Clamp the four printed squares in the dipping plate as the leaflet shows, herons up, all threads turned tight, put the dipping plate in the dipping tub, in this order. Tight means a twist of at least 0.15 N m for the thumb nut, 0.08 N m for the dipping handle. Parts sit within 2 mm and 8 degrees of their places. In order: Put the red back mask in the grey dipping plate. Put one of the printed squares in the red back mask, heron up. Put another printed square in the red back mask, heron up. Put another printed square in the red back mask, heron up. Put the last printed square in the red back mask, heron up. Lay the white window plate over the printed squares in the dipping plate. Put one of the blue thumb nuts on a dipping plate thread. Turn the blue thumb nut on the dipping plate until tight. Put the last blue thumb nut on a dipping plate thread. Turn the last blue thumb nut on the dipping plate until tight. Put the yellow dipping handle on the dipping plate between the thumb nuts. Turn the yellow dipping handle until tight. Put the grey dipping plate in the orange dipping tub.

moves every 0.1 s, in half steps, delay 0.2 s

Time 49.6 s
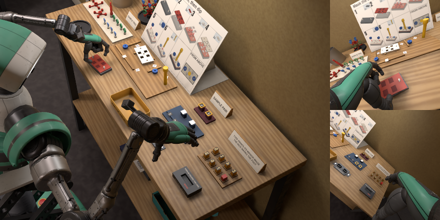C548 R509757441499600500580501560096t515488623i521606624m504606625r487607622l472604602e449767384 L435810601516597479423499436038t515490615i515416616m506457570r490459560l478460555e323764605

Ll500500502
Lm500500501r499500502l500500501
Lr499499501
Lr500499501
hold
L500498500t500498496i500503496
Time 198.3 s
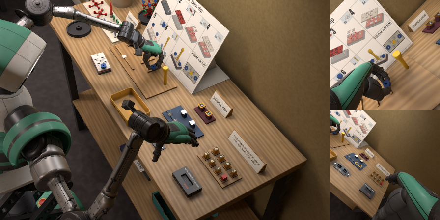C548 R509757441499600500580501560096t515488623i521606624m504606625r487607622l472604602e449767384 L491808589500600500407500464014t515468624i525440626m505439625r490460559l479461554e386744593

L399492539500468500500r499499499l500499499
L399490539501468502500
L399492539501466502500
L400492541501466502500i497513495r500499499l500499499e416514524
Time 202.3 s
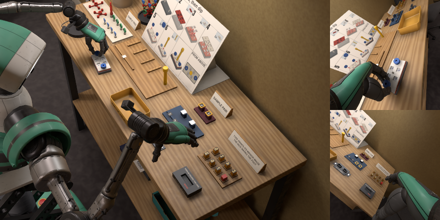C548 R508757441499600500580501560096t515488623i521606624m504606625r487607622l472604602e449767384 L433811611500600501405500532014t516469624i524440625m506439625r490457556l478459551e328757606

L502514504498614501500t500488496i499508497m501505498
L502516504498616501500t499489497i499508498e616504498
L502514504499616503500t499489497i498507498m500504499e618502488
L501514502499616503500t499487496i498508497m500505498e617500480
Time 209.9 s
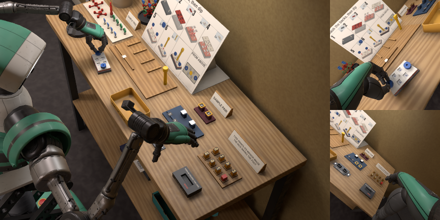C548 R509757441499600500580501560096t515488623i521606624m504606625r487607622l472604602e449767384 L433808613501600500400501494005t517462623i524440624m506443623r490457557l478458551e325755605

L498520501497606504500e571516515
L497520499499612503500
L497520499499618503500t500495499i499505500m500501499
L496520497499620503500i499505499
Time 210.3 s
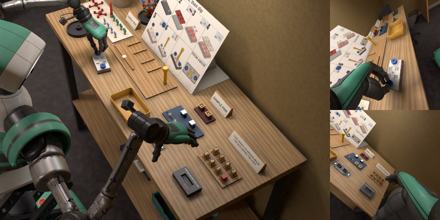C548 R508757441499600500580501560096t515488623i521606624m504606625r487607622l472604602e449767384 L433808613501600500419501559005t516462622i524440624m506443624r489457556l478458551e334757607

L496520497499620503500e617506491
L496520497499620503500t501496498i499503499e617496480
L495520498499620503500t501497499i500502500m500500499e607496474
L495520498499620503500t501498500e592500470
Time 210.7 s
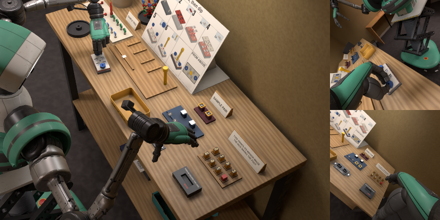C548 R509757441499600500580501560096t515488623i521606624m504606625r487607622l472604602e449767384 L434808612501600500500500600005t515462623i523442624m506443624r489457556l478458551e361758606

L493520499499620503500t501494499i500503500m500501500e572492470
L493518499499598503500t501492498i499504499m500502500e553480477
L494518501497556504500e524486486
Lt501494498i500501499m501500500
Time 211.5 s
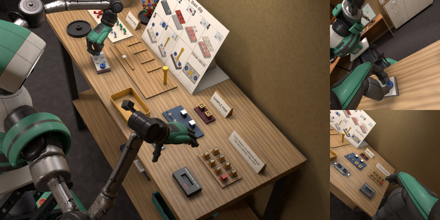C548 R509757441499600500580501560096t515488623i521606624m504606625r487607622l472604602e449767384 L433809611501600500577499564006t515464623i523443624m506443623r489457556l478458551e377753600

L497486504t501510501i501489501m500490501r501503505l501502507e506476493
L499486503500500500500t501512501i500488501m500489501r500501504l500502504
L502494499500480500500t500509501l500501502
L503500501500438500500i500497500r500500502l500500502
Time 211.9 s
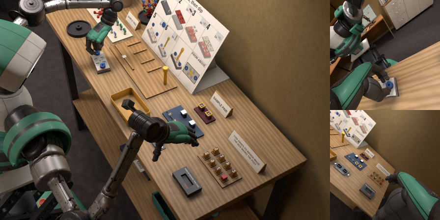C548 R509757442499600500580501560096t515488623i521606624m504606625r487607622l472604602e449767384 L432807612500600500576500564021t515470624i524435625m506435625r490459560l478460556e378751600

L502502504502404499500e453504522
L499500507503390501500r500500502
L498498505500386500500r500500502l501500501
L497500504500386500500r500500502l501500501
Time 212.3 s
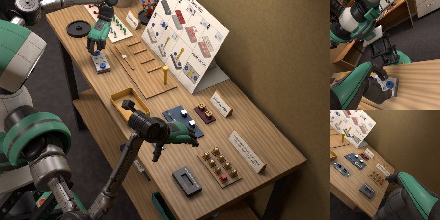C548 R509757441499600500580501560096t515488623i521606624m504606625r487607622l472604602e449767384 L433807612500600500539500592032t515477624i524430625m506429625r490459563l478460558e373751602

L497500504502386499500r500500502
L497498504502386499500
L497496504501386497500r500501501e385496504
L497498504501386497500l500501501
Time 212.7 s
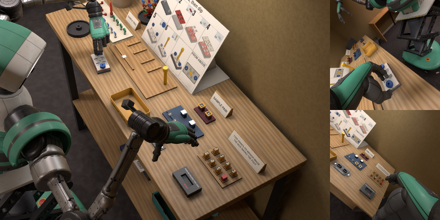C548 R509757441499600500580501560096t515488623i521606624m504606625r487607622l472604602e449767384 L433807613499600500461499592032t515477625i524430625m506429625r490459565l479460559e354752607

L496498502501390497500
L496498500502398499500
L496498500502404499500e442494485
L497498499502408499500
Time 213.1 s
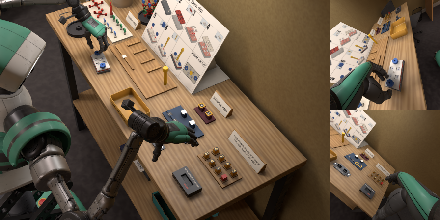C548 R509757441499600500580501560096t515488623i521606624m504606625r487607622l472604602e449767384 L432807614499600499407500538032t515477625i524430625m506429625r490460566l479461560e333752606

L499498498501412497500e476510496
L499498498502410499500e493524503
L497500499502404499500
L497498499502398499500e536496510
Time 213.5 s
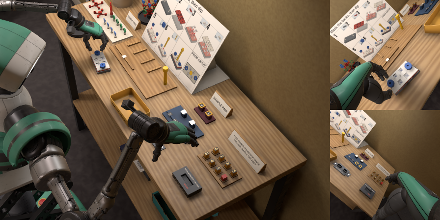C548 R509757441499600500580501560096t515488623i521606624m504606625r487607622l472604602e449767384 L431807613500600499403500476032t515477625i524430625m506429625r490460566l478461560e324752604

L499496498502392499500
L500498496503388501500
L500500496501386502500e606464505
L503500496501386502500
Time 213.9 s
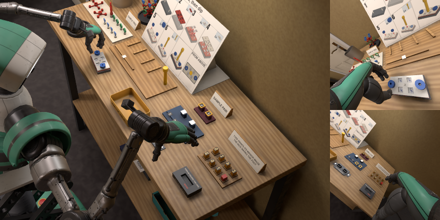C548 R509757441499600500580501560096t515488623i521606624m504606625r487607622l472604602e449767384 L431807613501600499444500417032t515477625i524430625m506429625r490460566l479461560e330752606

L500500496501386502500e612466489
L500500496502386504500
L500498496500386504500e603482475
L501504493499388503500e594478469
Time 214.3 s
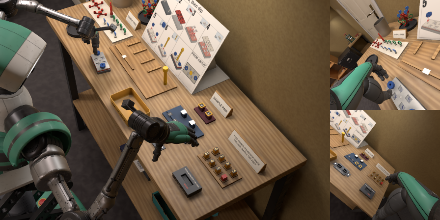C548 R509757442499600500580501560096t515488623i521606624m504606625r487607622l472604602e449767384 L431807612502600500520499402032t515477625i524430625m506429625r490460566l479461560e351746606

L503500496501388502500e583474465
L503498496501400502500e567482468
L504496498501440502500
hold
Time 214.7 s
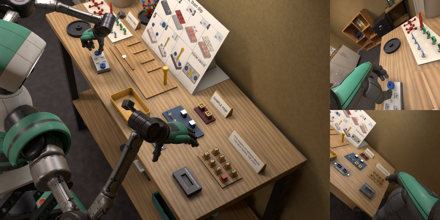C548 R509757441499600500580501560096t515488623i521606624m504606625r487607622l472604602e449767384 L431807612501600500584500446032t515477625i524430625m506429625r490460566l479461560e369742601

hold
L497500499
hold
hold
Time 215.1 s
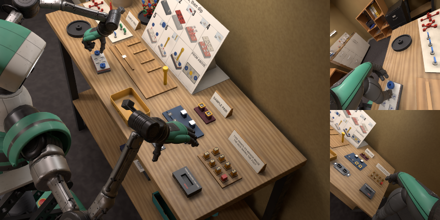C548 R509757441499600500580501560096t515488623i521606624m504606625r487607622l472604602e449767384 L432807612500600500592500461032t515477625i524430625m506429625r490460566l479461560e374741598

L500502500t500495500i500503500m500504500
L501504502499500498500t500494500i500509500m500509500
L501504502i500507500m500505500
L500504500t500495500i500505500m500505500
Lt500496500i500503500m500504500
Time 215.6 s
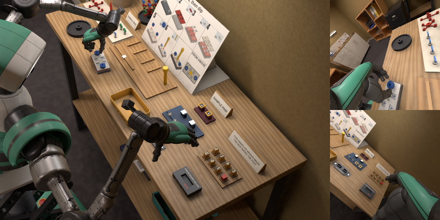C548 R509757441499600500580501560096t515488623i521606624m504606625r487607622l472604602e449767384 L432807612500600500592500461025t515473625i524434625m506434625r490460566l479461560e374741598

L500504500t500498500i499500500m500501500
L500508500t500493498i499504499m500504499r500500499l500499499
L500512500t500498500i500501500m500501500r500499500
L500514500t500495499i500502500m500503499r500500499e505500497
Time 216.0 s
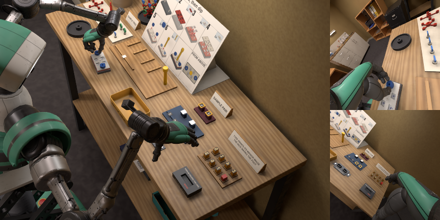C548 R509757441499600500580501560096t515488623i521606624m504606625r487607622l472604602e449767384 L432808612501600500592499461015t515469625i524439625m506439625r490460566l479461560e374741598

L498514501500508500500t500494498i500502499m500502499r500499498l501500498
L496514502498546501500r500500497
L497514504498588501500r500500497l500500497
L495512504498612501500r500500497e434478516
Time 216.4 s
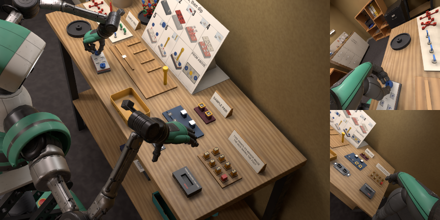C548 R509757441499600500580501560096t515488623i521606624m504606625r487607622l472604602e449767384 L432809612501600500591499459010t515465624i523440625m506442624r490460565l478460559e374741598

L495512504498618501500r500499498
L496512506498620501500e402512527
L498512505498620501500e389546533
L496512506500620500500e380558526
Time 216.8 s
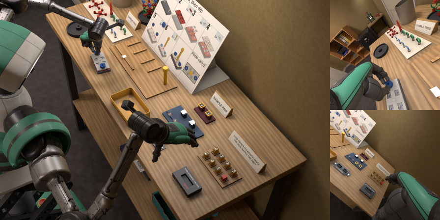C548 R508757441499600500580501560096t515488623i521606624m504606625r487607622l472604602e449767384 L431809612501600500544499410009t514465623i524440625m506442624r490459561l478460556e362737601

L497512508500620500500e384556513
L499514507500620500500e390550501
L499514507500616500500e409546494
L499514507500608500500e432538492
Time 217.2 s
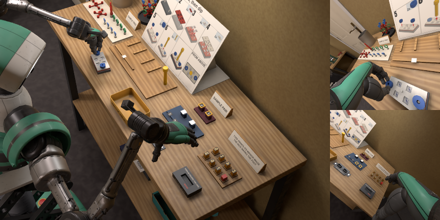C548 R508757441499600500580501560096t515488623i521606624m504606625r487607622l472604602e449767384 L431809613501600499462499407009t515465623i524440624m506442624r490459561l478460556e339746606

L499514507500598500500e462528494
L501516506498592501500e481518498
L501516506498590501500e500518504
Re502502499 L501516506498590501500e515520508
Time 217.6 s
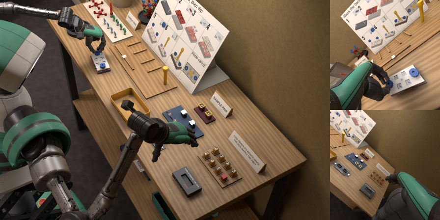C548 R508757441499600500580501560096t515488623i521606624m504606625r487607622l472604602e449767384 L432809613500600500409500459009t515465623i524439625m506442624r490459561l478460556e325753605

Re499500498 L502516504498594501500e532528511
L502516504498598501500e551528514
L502516504497606499500e569522514
L503516501497612499500t500497500e592512512
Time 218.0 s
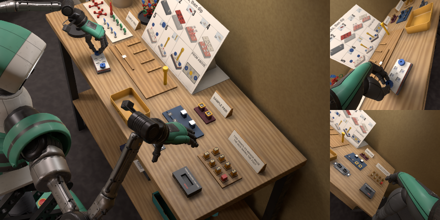C548 R508757441499600500580501560096t515488623i521606624m504606625r487607622l472604602e449767384 L433809613500600500402500521009t516464623i524439625m506442624r490459561l478460556e328756606

L504518498498618501500e609510506
L504518498498620501500e618506497
L502518499498620501500e623506488
L501518497498620501500e616502478
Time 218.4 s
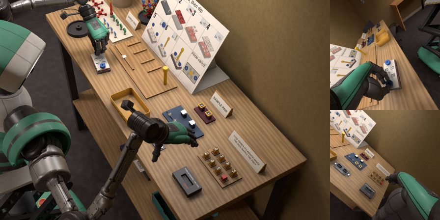C548 R508757441499600500580501560096t515488623i521606624m504606625r487607622l472604602e448766383 L433809613501600500444500583009t516464623i524438625m506442624r490459561l478460556e345759608

L499518498499620503500e608498471
L499516498499620503500e593498467
L499516498499620503500e577482466
L499516498498620501500e555460467
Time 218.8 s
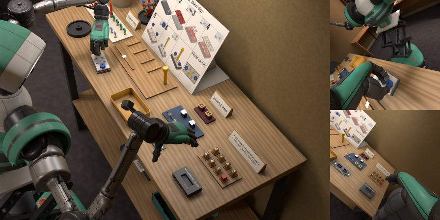C548 R508757441499600500580501560096t515488623i521606624m504606625r487607622l472604602e448767384 L434809612502600500524500597009t516464623i524438625m506442624r490459561l478460556e368758605

L497516499498598501500e537458476
L498516501499554503500
L499516503499518503500
hold
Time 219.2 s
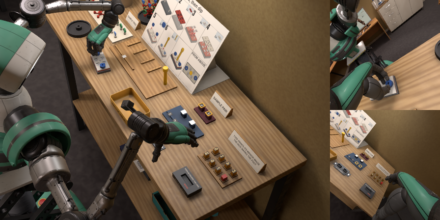C548 R508757441499600500580501560096t515488623i521606624m504606625r487607622l472604602e448766383 L433809612501600500586499551008t516463623i524438625m506442624r490459561l478460556e379751599

hold
L501500502t500498500m500501500e503494496
L499488503t500504500i500499500m500496500r500500502l501500501e502482495
L499486503t500510501i500493501m500491501r500501503l501500502e499480494
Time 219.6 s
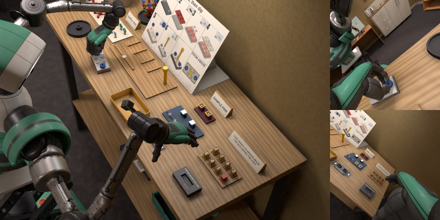C548 R508757441499600500580501560096t515488623i521606624m504606625r487607622l472604602e448767383 L433809612501600500590500545008t515463623i524439625m506441624r490459561l478460556e380750598

L496490502500494500500t500513501i500490501m500489501r500502503l500500503
L498494501500454500500r500501503
L499500503500412500500l500500502e478514515
L500502504500388500500
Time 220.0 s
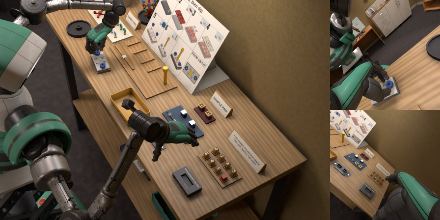C548 R509757442499600500580501560096t515488623i521606624m504606625r487607622l472604602e448766384 L433807612500600500589500546024t515472624i524433626m506433625r490460564l479461558e380747597

L500502504503382501500
L500500504501380502500
L500498504500382500500
L498498505501382497500
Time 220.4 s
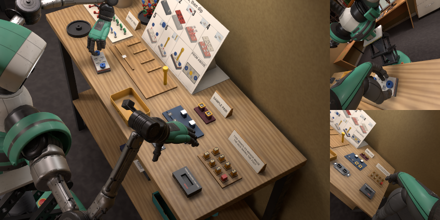C548 R509757442499600500580501560096t515488623i521606624m504606625r487607622l472604602e448767383 L433807613500600500538500592031t515476624i524430626m506430626r490460566l479461559e372750602

L497498504502382499500
L496498502502380499500
L496498502501382497500
L496498502501388497500
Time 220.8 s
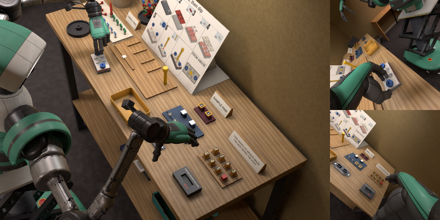C548 R509757441499600500580501560096t515488623i521606624m504606625r487607622l472604602e448766383 L433807614499600500457500590032t515476624i524430626m506430626r490460566l479461559e351751607

L496496502501394497500e420494485
L496496500504400498500
L496496497502408499500e453502489
L498498496502412499500e474518497
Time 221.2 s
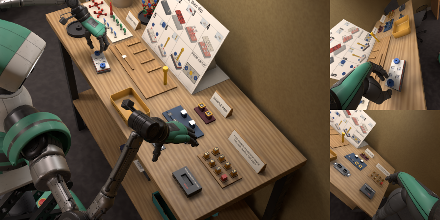C548 R509757441499600500580501560096t515488623i521606624m504606625r487607622l472604602e448766383 L432807614499600499405500532032t515476624i524430626m506430626r490460566l479461559e330751606

L499500498502410499500e490524502
L498500501502406499500e508520507
L497498499502398499500
L499496498502390499500
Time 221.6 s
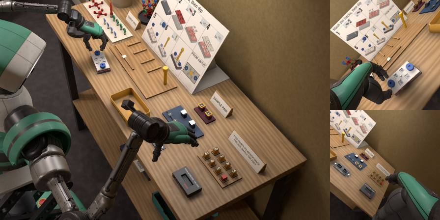C548 R509757441499600500580501560096t515488623i521606624m504606625r487607622l472604602e449767384 L431807614500600500405500470032t515476624i524430626m506430626r490460566l479461559e324753605

L500496496502384499500
L500500496501382502500
L502502495501382502500
L502502495501382502500e617472491
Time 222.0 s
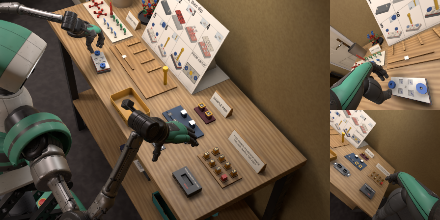C548 R509757441499600500580501560096t515488623i521606624m504606625r487607622l472604602e449767384 L431807613501600499451500413032t515476624i524430626m506430626r490460566l479461559e334751607

L502500495499380503500
L502498495500380504500e608474475
Re504506503 L501504493500382504500e600470468
Re507506506 L503498496502382504500e586468462
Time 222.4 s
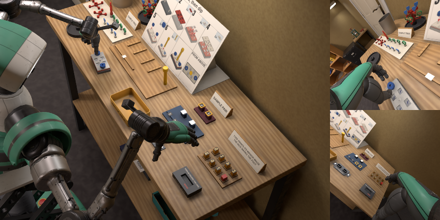C548 R509757441499600500580501560096t515488623i521606624m504606625r487607622l472604602e448766383 L431807613502600500532499405032t515476624i524430626m506430626r490460566l479461560e356746605

L503500496499406503500
L502496499500452500500e529496486
L497500499500486500500
L497498499
